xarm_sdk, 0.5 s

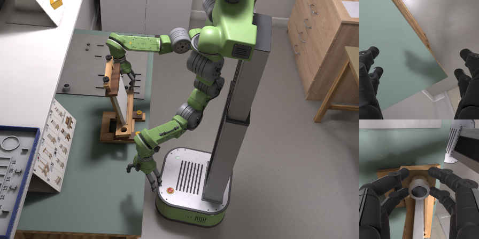R 454 12 170, -20 6 -98, -96 -20 18, 27, tips 18 -22 147, 18 21 147, -18 23 147, -18 -24 147. L 241 501 149, 0 0 -100, -88 47 0, 124, tips 19 71 146, 18 -70 147, -18 -70 147, -18 70 147. Base. Camera 72 1384 1579, 4 -65 -76, -98 -18 10
right.set_servo_cartesian([454.3, 12.2, 170.0, 169.6, 5.8, -79.5])
right.set_gripper_position(184)
right.move_thumb(18.1, -21.8, 146.5)
right.move_index(18.4, 21.5, 146.8)
right.move_middle(-18.4, 23.4, 146.8)
right.move_ring(-18.4, -23.6, 146.8)
left.set_servo_cartesian([241.4, 501.1, 148.5, 179.9, 0.0, -117.9])
left.set_gripper_position(839)
left.move_thumb(18.7, 70.5, 146.1)
left.move_index(18.4, -69.9, 147.0)
left.move_middle(-18.4, -70.3, 146.9)
left.move_ring(-18.4, 70.4, 146.7)
base.move(0.0, 0.0, 0.0)

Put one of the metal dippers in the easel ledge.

right.set_servo_cartesian([451.2, 11.6, 153.8, 169.6, 5.9, -79.5])
right.set_gripper_position(186)
right.move_thumb(18.1, -21.7, 147.2)
right.move_index(18.4, 21.8, 146.9)
right.move_middle(-18.4, 1.4, 138.8)
right.move_ring(-18.4, 0.4, 137.8)
left.set_servo_cartesian([241.5, 501.2, 148.4, 179.8, 0.0, -117.9])
left.move_thumb(18.7, 69.7, 146.1)
left.move_index(18.4, -69.8, 147.0)
left.move_middle(-18.4, -70.6, 146.8)
left.move_ring(-18.4, 71.2, 146.9)
